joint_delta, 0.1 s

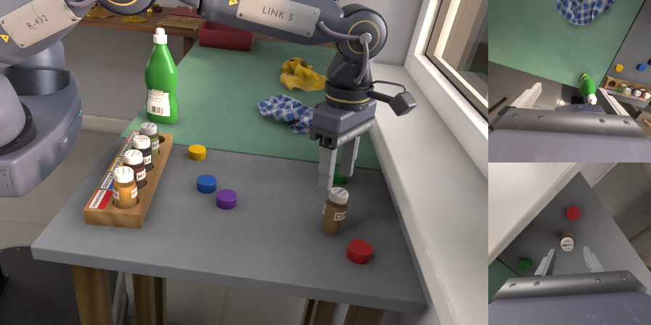R joints 5 58 -10 38 -15 77 42, 665 -351 911, 5 -8 -100, -77 -64 1, 54. L joints -19 18 3 80 -20 89 23, 451 157 1111, 0 0 -100, 0 -100 0, 110. Torso joints 476. Base. Camera 415 -882 1259, 15 84 -52, 99 -13 8

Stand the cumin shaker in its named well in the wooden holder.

R509524501459502510492500 B500500500
